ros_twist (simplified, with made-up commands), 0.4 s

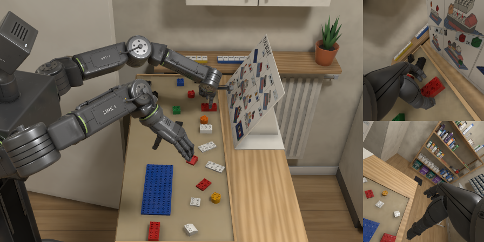R 537 -9 331, 0 0 -100, 100 0 0, 81, tips 13 -10 103, 18 89 104, 3 90 105, -11 90 102, -24 88 86. L 530 598 52, 0 0 -100, 28 -96 0, 50, tips 13 -8 104, 20 -70 106, 5 -70 105, -8 -34 56, -18 -33 50. Base. Camera 772 -877 1172, -18 75 -64, 97 25 1

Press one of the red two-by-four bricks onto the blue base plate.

right_twist: {linear: {x: 0.000, y: 0.000, z: 0.000}, angular: {x: 0.00, y: 0.00, z: 0.00}}
right_gripper: {position: 0.081}
right_thumb: {thumb_x: 0.000, thumb_y: 0.000, thumb_z: 0.000}
right_index: {index_x: 0.000, index_y: 0.000, index_z: 0.000}
right_middle: {middle_x: 0.000, middle_y: 0.000, middle_z: 0.000}
right_ring: {ring_x: 0.000, ring_y: 0.000, ring_z: 0.000}
right_little: {little_x: 0.000, little_y: 0.000, little_z: 0.000}
left_twist: {linear: {x: -0.006, y: 0.012, z: -0.053}, angular: {x: 0.00, y: 0.00, z: 0.00}}
left_gripper: {position: 0.039}
left_thumb: {thumb_x: 0.000, thumb_y: -0.014, thumb_z: -0.001}
left_index: {index_x: 0.000, index_y: 0.010, index_z: 0.000}
left_middle: {middle_x: 0.000, middle_y: 0.014, middle_z: 0.000}
left_ring: {ring_x: 0.000, ring_y: 0.000, ring_z: 0.000}
left_little: {little_x: 0.000, little_y: 0.000, little_z: 0.000}
cmd_vel: {linear: {x: 0.000, y: 0.000}, angular: {z: 0.000}}
